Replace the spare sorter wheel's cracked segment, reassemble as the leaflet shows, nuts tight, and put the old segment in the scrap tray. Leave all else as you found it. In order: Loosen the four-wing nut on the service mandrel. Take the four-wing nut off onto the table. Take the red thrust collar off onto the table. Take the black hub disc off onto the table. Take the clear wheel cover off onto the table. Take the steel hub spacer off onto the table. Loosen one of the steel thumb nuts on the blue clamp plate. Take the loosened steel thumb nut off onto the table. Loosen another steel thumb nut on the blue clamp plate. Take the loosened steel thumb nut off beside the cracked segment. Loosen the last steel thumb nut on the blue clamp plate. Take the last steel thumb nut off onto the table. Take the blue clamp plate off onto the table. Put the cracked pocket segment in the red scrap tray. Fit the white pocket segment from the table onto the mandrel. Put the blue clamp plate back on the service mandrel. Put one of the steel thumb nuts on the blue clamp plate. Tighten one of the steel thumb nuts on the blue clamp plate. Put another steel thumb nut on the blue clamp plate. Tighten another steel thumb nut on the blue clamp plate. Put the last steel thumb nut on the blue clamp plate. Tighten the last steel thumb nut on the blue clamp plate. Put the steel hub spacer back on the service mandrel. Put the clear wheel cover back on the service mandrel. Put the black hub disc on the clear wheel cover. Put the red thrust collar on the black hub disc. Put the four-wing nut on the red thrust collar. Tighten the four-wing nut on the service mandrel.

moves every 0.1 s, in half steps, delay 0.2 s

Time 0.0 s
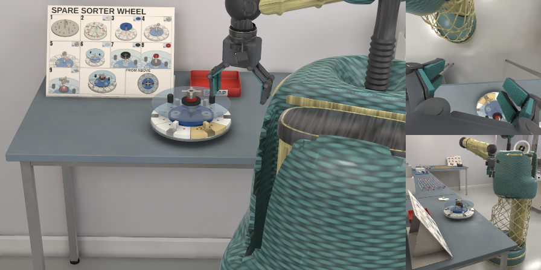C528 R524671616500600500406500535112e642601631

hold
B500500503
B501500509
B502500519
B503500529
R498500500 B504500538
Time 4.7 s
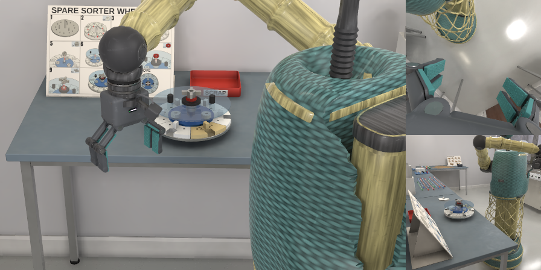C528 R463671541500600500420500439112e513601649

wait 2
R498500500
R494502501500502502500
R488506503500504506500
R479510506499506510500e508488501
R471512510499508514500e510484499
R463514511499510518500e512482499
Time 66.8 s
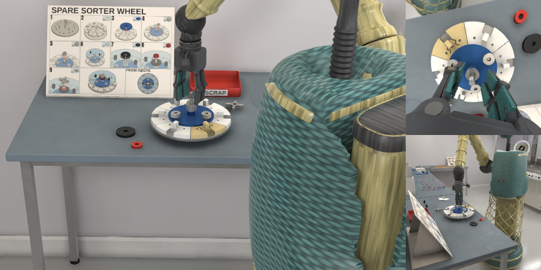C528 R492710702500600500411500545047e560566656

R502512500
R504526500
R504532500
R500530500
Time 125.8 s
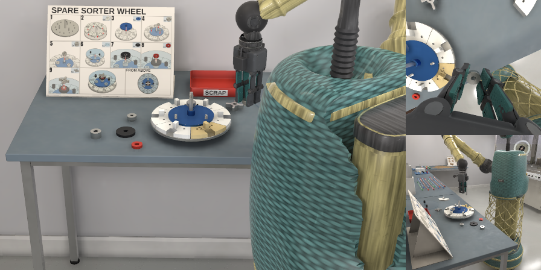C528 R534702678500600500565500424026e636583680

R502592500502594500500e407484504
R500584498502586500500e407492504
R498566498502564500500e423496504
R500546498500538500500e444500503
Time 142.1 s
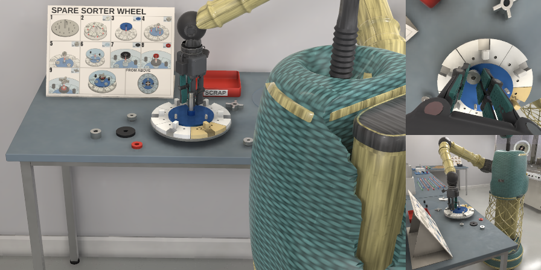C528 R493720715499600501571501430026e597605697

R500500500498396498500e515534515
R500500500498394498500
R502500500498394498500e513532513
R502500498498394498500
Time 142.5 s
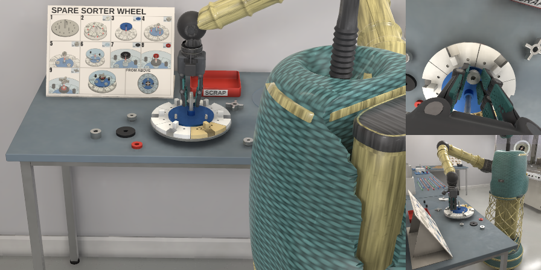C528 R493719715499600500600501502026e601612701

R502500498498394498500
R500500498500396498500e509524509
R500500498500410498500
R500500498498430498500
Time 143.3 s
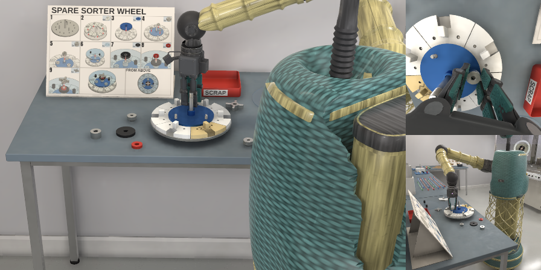C528 R493719715500600500531500595026e605621704

R502500498500500500508
R500500498
R496500498
R496500498500502498500
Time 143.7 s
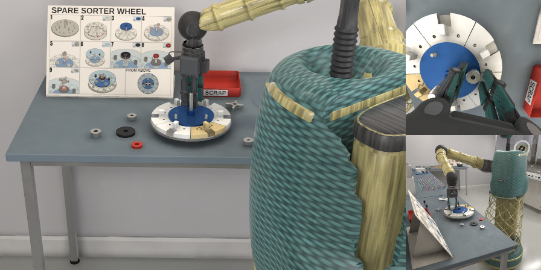C528 R493719715499600500531500595034e606621704

R498500498500520498500e496500500
R500498498500544500500
R502498500500572500500
R500498500500592500500e493480493
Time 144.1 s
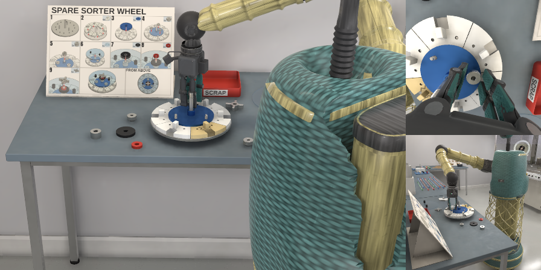C528 R493720715500600500541500591034e605621704

R498500498500604500500
R500500500502606500500e489476491
R500498500502606500500
R500498498500604500500e487474489
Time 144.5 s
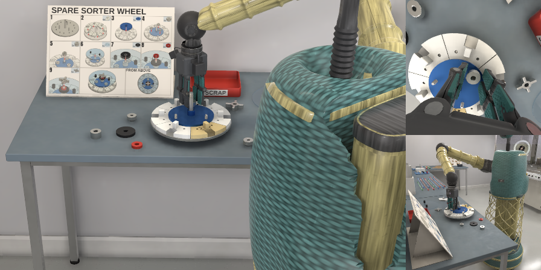C528 R493720715500600500590500544034e603617703

R498498498500606500500
R500500500500606500500e483470487
R500498500502604500500e483470487
R500500498502606498500
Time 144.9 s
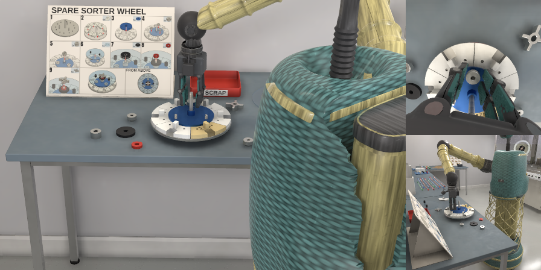C528 R493720715500600500594500467034e600611700

R500498498500610500500e475466482
R498498500500610500500
R500498500500610500500e472462478
R500498500502610500500e470462475
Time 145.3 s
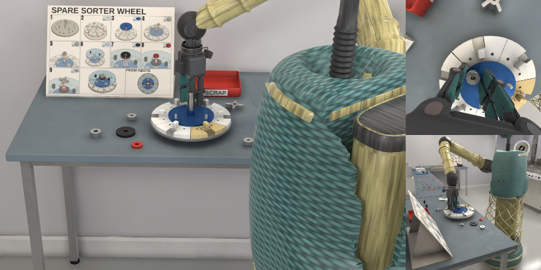C528 R493720715500600500541500409034e596603697

R500498498502612500500
R500500498500612500500
R498498500500614500500e457458466
R500498500500616498500
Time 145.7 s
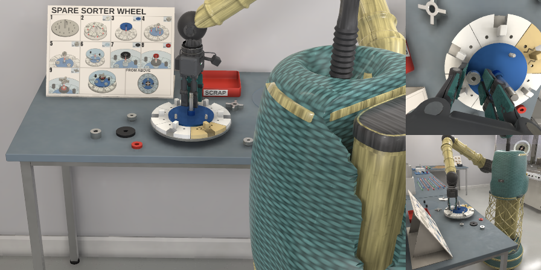C528 R493720715500600500460500408034e589595691

R500498500500616498500e451460460
R500500498502616500500
R500500498502616500500e444462453
R500498500500616500500
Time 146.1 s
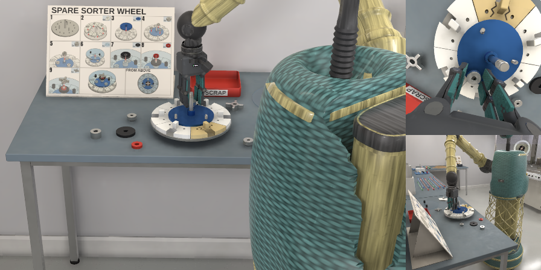C528 R493720715500600500404500471034e579586683

R498498500500614500500
R500500500500616498500e436472447
R500498498502616498500
R500498498502616500500e436480447
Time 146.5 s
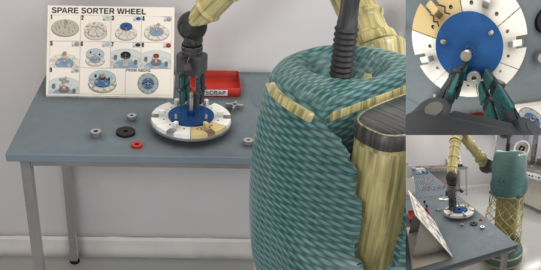C528 R493720715500600500416500554034e566578672

R498500500502614500500
R500500500500614500500
R498500500500616500500e434496444
R498498500502598498500
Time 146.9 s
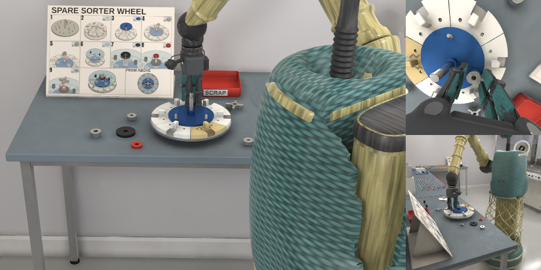C528 R493720715500600500487500599034e553574661

R500498500502574498465
R500500500500544500500
R502500498500516500500
hold
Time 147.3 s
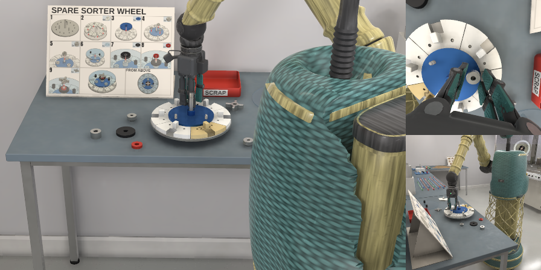C528 R493719715500600500551500586027e540573650

hold
R500502498500482500500
R500500500500458500500
R502500500498426500500
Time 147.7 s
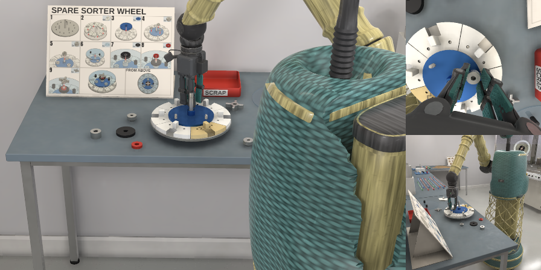C528 R493719715500600500553500585026e539573649

R502502500498400500500
R502500500498388500500e566504556
R502500500498384500500
R502500500498382500500
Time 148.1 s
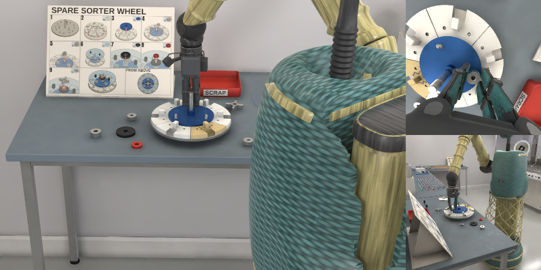C528 R493719715500600500496500600026e546573655

R502500500498382500500e575520564
R502500500496384500500
R502500500496386500500
R502500500496384500500e567534560
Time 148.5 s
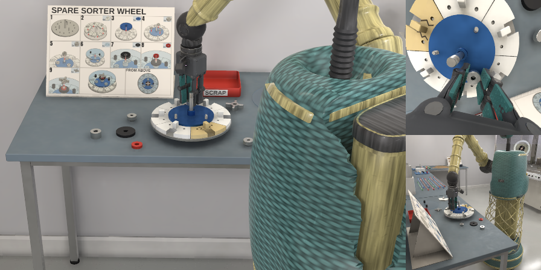C528 R493719715500600501420499561026e560575666

R502500500498384500500
R502500500498384500500e564542553
R502500500498384500500
R502500500498384500500e556548549
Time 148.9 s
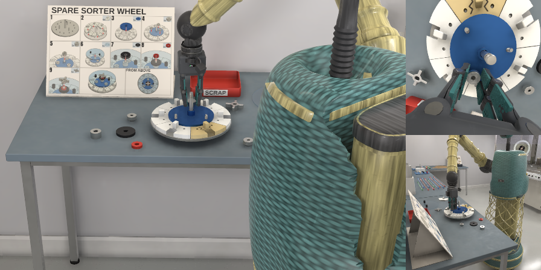C528 R493719715500600501402500479026e574581678

R500500500498384498500
R500500500498386498500e545550540
R500500500498390500500
R502500500498390500500
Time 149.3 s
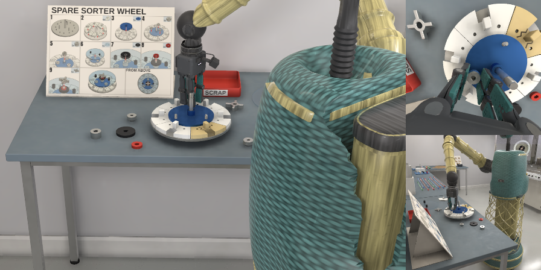C528 R493719715500600500453500412026e585590688

R502500500498390500500e536544529
R502500500498390500500
R502498500498390500500e530542525
R500498500498390500500
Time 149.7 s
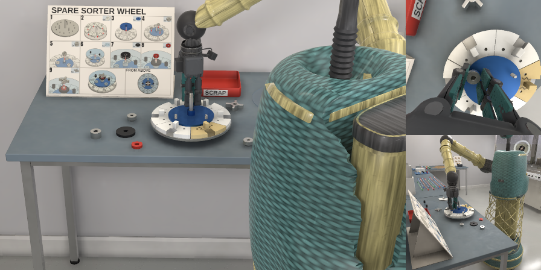C528 R493719715500600501534501406026e593600694

R500496500498392498500e522538520
R500496500498394498500
R500494500498396498500
R500494500498394498500e515530513
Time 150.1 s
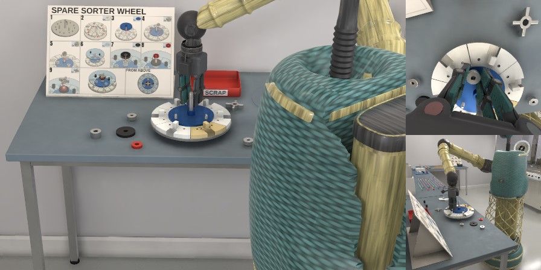C528 R493719715500600501592501460026e599608699

R502492500498394498500
R502492500498396500500e515524509
R502492498500394500500e513526509
R500492498500394500500e513526509
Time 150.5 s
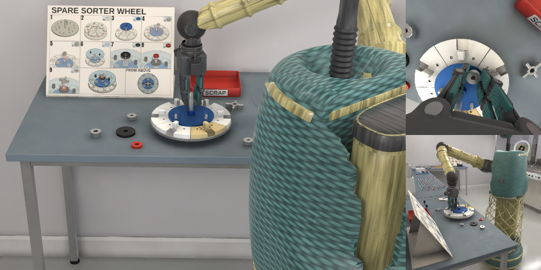C528 R493719715500600500593500537026e602614702

R500492500498406500500e509520507
R500498498498426500500e503518506
R500500498500454498500
R500500498500480498500
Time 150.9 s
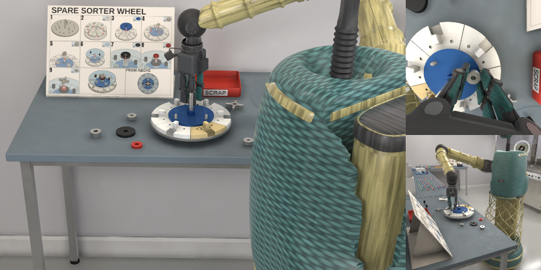C528 R493718715499600500545501589026e605620704

hold
R498500498500500500500
hold
R500488498
R500472498500502500500
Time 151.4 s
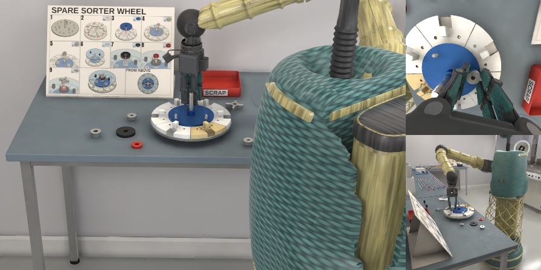C528 R493718715500600500531500595026e605621704

R498448498500506500500
R498430498500510500500e511474491
R492420499500514500500e507470489
R486422499500518500500e495466488
